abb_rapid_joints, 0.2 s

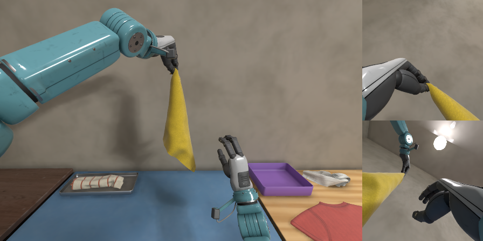R joints 42 -15 9 78 141 -40 -147, 691 -129 1078, 93 25 26, -25 -7 97, 34, tips 15 23 124, 21 71 125, 4 72 125. L joints 128 9 -80 47 64 -42 32, 757 26 1317, 67 -24 -71, -67 24 -71, 0, tips 15 -39 125, 22 -50 125, 4 -49 127. Torso joints 218. Base. Head 0 17. Camera 200 0 1317, 96 0 -29, 0 -100 0
T_ROB_R: MoveAbsJ [42.1,-15.1,9.4,78.1,141.0,-39.7,-147.0], vmax, fine, tool0;
T_ROB_R: g_MoveTo 33.9;
T_ROB_R: Set_thumb [15.2,22.5,124.5];
T_ROB_R: Set_index [21.3,71.4,125.1];
T_ROB_R: Set_middle [4.3,71.6,125.1];
T_ROB_L: MoveAbsJ [127.7,8.9,-80.2,47.4,64.4,-41.6,32.2], vmax, fine, tool0;
T_ROB_L: g_MoveTo 0.0;
T_ROB_L: Set_thumb [15.2,-39.3,125.5];
T_ROB_L: Set_index [21.7,-49.8,125.5];
T_ROB_L: Set_middle [4.4,-48.7,126.6];
Set_torso [217.9];
Set_base [0.0,0.0,0.0];
Set_head [0.1,17.1];

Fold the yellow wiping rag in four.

T_ROB_R: g_MoveTo 34.3;
T_ROB_R: Set_thumb [15.3,21.9,124.5];
T_ROB_R: Set_index [21.3,71.4,125.0];
T_ROB_L: Set_thumb [16.9,-58.4,118.6];
T_ROB_L: Set_index [19.5,-39.2,121.5];
T_ROB_L: Set_middle [4.8,-41.0,122.5];
Set_base [0.0,0.2,0.0];
